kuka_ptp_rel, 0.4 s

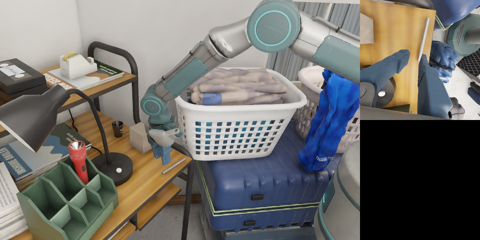R joints -17 66 72 -10 48 -55, 657 158 58, -6 -15 -99, -98 19 3, 25. Torso joints 261. Camera 207 742 685, 48 -70 -53, -80 -59 6

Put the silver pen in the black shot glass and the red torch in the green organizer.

PTP_REL {A1 2.98, A2 3.91, A3 -5.94, A4 8.16, A5 9.85, A6 -13.56}
